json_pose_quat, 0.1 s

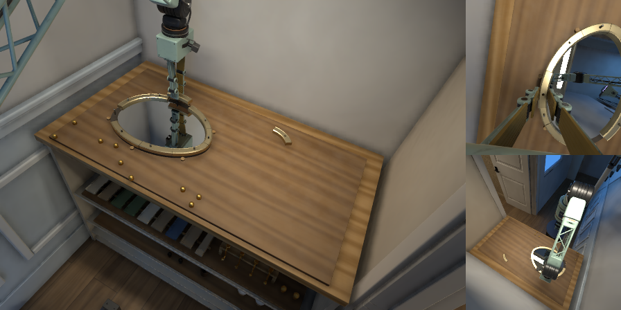R 986 145 80, 0 0 -100, -100 -8 0, 25. Base. Camera 168 -455 817, 63 25 -73, 47 -88 10
{"arm": {"position": [0.986, 0.145, 0.080], "rotation": [0.001, 0.735, -0.678, 0.000], "gripper": 0.025}, "base": [0.000, 0.000, 0.000]}

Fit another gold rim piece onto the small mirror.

{"arm": {"position": [0.986, 0.146, 0.078], "rotation": [0.001, 0.734, -0.679, 0.000], "gripper": 0.016}}
